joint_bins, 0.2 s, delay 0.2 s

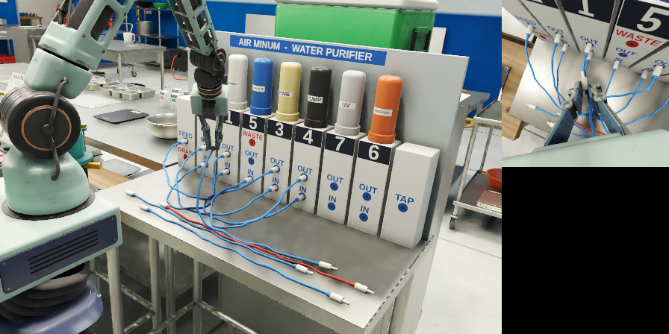R joints 17 28 26 113 2 19 -32, 573 100 180, 36 24 -90, 56 -83 0, 13. Torso joints 440. Base. Camera -316 -682 563, 76 55 -36, 60 -80 5

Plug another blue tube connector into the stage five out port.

104 128 100 124 126 126 161 1 128 128 128 128
